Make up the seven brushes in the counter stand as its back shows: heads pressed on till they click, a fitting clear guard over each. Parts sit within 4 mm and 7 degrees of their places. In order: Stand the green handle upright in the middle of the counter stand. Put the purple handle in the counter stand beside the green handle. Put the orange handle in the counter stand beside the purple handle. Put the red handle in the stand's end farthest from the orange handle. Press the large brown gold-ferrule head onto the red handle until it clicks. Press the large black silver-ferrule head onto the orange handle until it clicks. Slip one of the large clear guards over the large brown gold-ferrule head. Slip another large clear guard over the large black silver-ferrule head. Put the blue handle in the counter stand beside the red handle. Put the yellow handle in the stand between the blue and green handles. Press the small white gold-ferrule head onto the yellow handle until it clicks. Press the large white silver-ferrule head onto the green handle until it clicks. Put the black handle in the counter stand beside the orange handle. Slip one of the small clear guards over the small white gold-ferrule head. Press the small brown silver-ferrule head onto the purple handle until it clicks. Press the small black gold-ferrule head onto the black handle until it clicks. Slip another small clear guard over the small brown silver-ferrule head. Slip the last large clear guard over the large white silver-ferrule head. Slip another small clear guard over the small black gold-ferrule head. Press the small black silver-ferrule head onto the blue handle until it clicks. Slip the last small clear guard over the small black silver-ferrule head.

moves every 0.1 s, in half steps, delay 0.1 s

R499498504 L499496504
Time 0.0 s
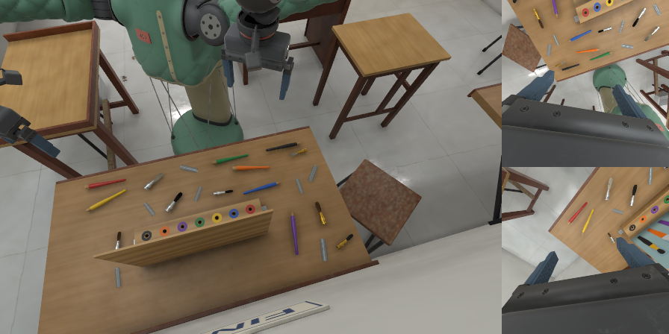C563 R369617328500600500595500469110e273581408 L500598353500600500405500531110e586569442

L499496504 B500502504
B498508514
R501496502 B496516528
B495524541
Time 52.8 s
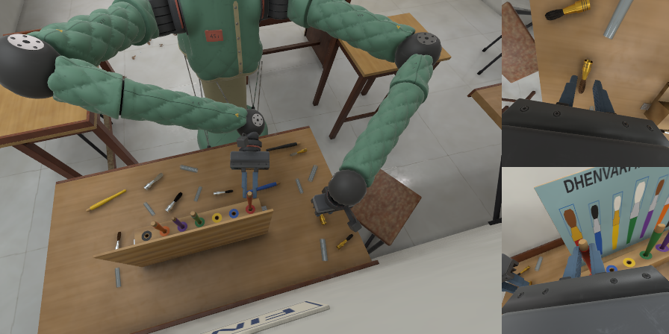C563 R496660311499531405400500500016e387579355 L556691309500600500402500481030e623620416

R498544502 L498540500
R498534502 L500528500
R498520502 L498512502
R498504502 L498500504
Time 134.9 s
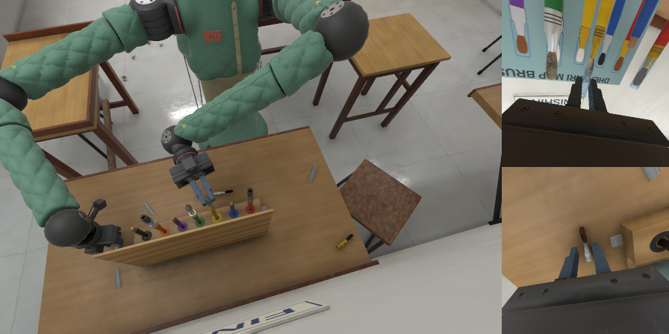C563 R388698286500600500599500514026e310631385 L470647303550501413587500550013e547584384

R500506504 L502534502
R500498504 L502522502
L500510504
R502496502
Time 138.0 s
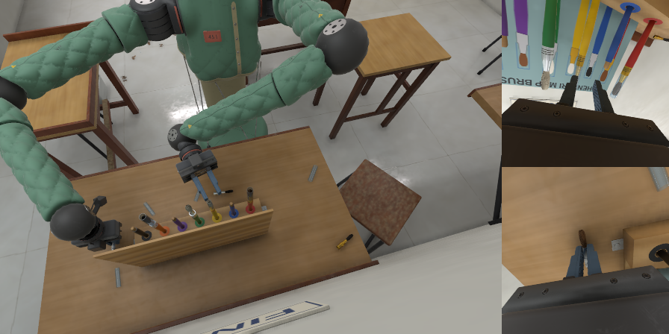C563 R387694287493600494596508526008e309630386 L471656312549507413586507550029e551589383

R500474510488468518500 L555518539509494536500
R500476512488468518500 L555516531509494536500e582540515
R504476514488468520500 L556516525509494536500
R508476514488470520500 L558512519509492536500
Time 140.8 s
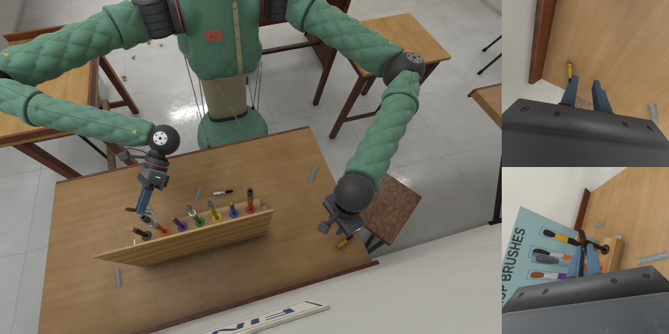C563 R418663302470538413439562549008e315615381 L563682294508599487453515587026e620634413

R534480503491480530500e526482480 L551524469516476512500
R534480503489480530500 L536524477512482508500
R534480503489480532500 L522518488508490504500
R534478503489480532500 L510510496502496502500
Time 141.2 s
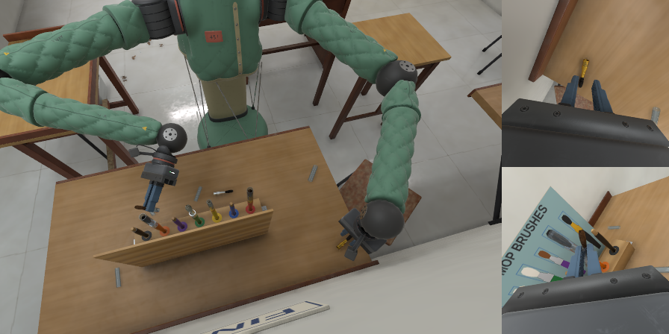C563 R425659302476525406419549533008e319612378 L572688288500600500440501580026e615638408

R534480501489482532500 L504502500
R534480499489482532500
R534482495489482532500e528480482
R532484493487482532500e526478484
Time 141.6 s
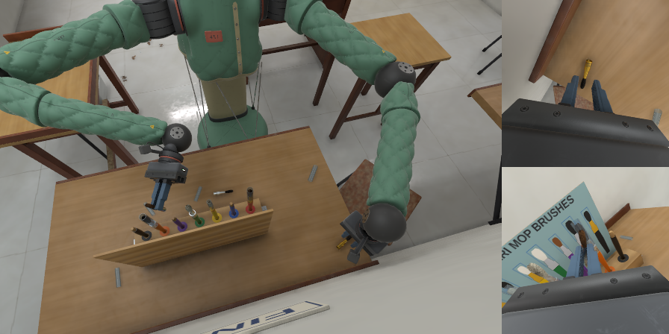C563 R432656302485512402406530518008e323608376 L573689287500600500439500579026e614639408

R534484493487482532500e524488484
R534484489487484532500e518508484
R530486485488486528500e514516486
R524494484490490520500e520512484
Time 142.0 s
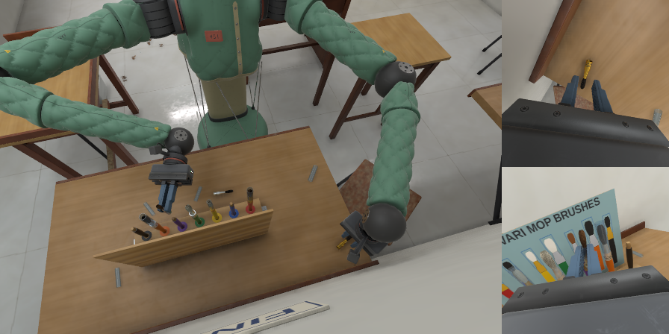C563 R439653299495501400400508505008e326606374 L573689287500600500439500579026e614639408

R516496486494494512500e518504486
R510498492
R504498498
hold
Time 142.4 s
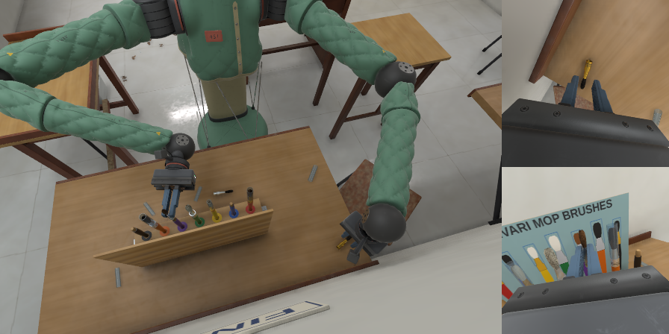C563 R442653296499497400400500501008e327606372 L573689287500600500439500579026e614639408

R500496502
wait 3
R502500504500500504500 L502500502
R502502504 L502506502
R502508504500500504500 L500522502
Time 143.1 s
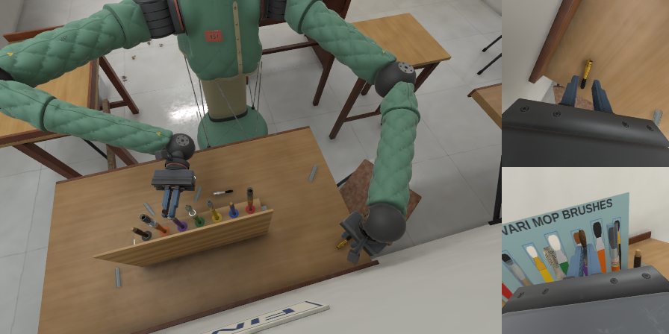C563 R442653296499497400400499501008e327606372 L573690287500600500439500579026e614639408

R502512504500500504500 L500536504500502500500
R502510502 L502540502
L502534502
L500520502e484510486
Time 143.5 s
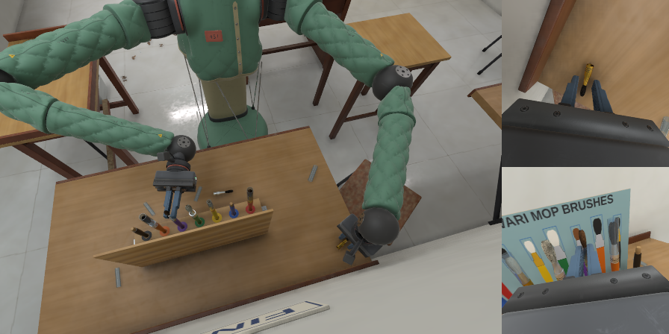C563 R442656296499497400400497501008e328607372 L573697287500600500440500580026e613642408

R500500504 L502508504
hold
hold
L500498500500500500474
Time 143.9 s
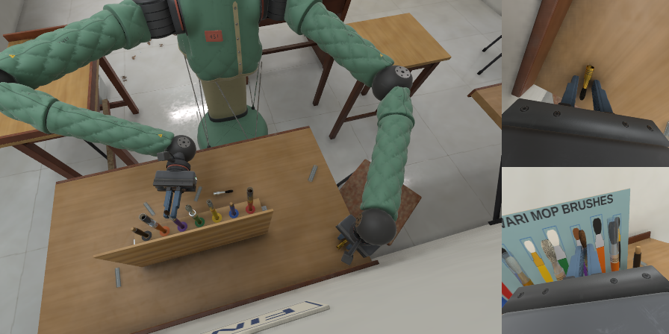C563 R442656296499497400400497501008e328607372 L573700287500600500440500580026e614643408

hold
hold
hold
hold
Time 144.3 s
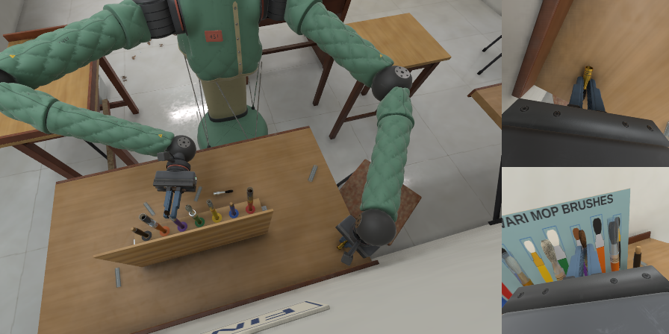C563 R442656296499497400400497501008e328607372 L573700287500600500440500580009e613643408

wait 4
R502504502
R502510502
R500516504e504528492
R500520504e502538492
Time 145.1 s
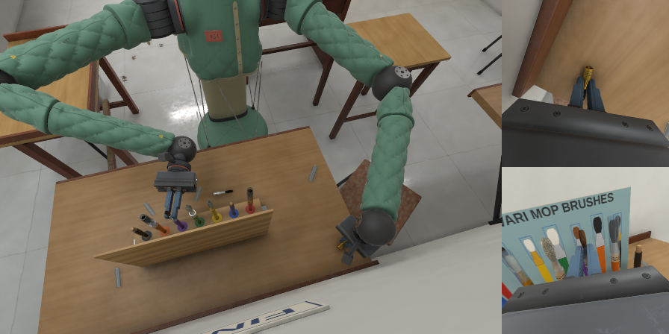C563 R442657296499496400400497501008e328608371 L573700287500600500440500580009e613643408

R498522502e500536494
R500522502
R500524502
R500516502
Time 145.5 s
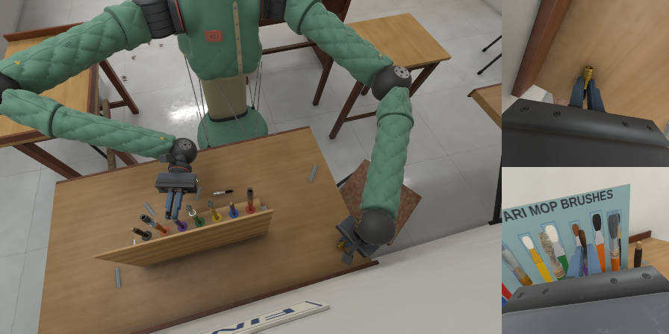C563 R442659296499495400400497501008e327613371 L573700287500600500440500580009e613643408

hold
hold
R498508504
R498500504506500502518
R500498502
